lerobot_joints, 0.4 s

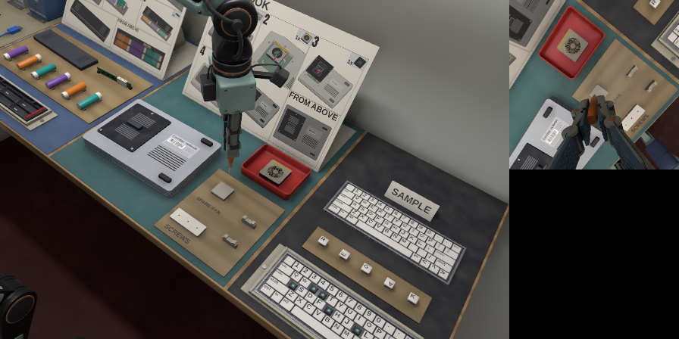R joints 6 39 -27 93 22 50 -3, 526 -233 138, 5 -2 -100, -61 -79 -1, 11. Torso joints 370. Base. Camera 21 -596 739, 59 35 -73, 59 -80 9
{"j1.pos": 5.6, "j2.pos": 39.3, "j3.pos": -27.5, "j4.pos": 92.9, "j5.pos": 22.3, "j6.pos": 50.2, "j7.pos": -3.4, "grip.pos": 8, "t1.pos": 370.4, "forward.pos": 0.0, "left.pos": 0.0, "turn_left.pos": 0.0}

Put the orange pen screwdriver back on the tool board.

{"j1.pos": 23.8, "j2.pos": 40.1, "j3.pos": -16.1, "j4.pos": 90.0, "j5.pos": 19.9, "j6.pos": 46.9, "j7.pos": -44.8, "grip.pos": 4, "t1.pos": 370.4, "forward.pos": -0.2, "left.pos": 0.1, "turn_left.pos": 0.0}
